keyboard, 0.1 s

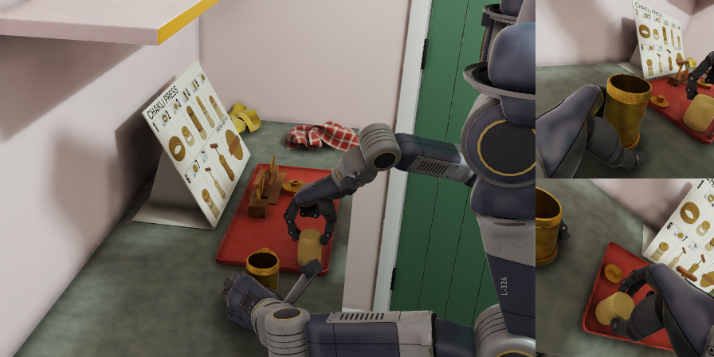R 103 642 1071, 0 100 0, -93 0 36, 41, tips 15 19 124, 24 75 126, 6 75 126, -10 40 65, -21 39 59. L 14 685 928, 26 61 75, 84 23 -49, 76, tips 15 -1 124, 21 -93 125, 4 -92 125, -12 -93 122, -27 -93 108. Base. Camera 1511, 1 44 90, 100 -3 0

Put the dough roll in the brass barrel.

R> r1 x3 thumb 0 1 0 ring 0 0 -1
